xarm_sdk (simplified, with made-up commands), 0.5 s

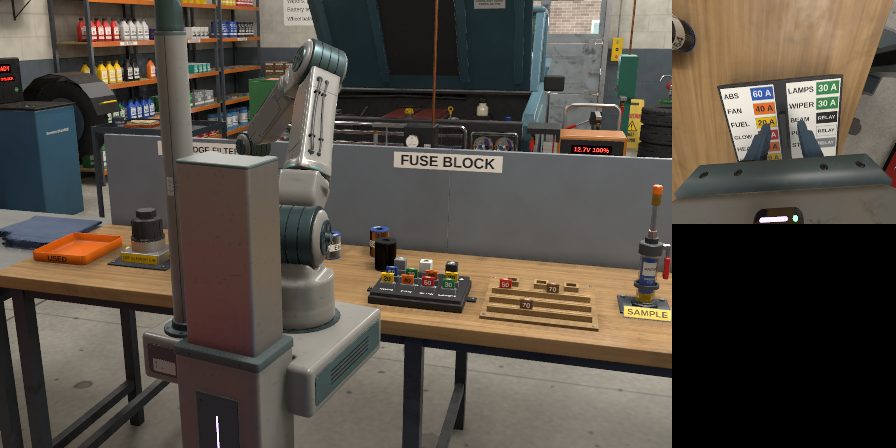R 435 322 115, 0 -3 -100, -93 -36 1, 38. Base. Camera -1037 -627 615, 86 43 -27, 44 -90 0
arm.set_servo_cartesian([434.9, 321.6, 115.1, 179.7, -1.5, -68.9])
arm.set_gripper_position(290)
base.move(0.0, 0.0, 0.0)

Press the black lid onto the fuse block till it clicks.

arm.set_servo_cartesian([429.2, 342.2, 101.4, 179.8, -0.5, -68.9])
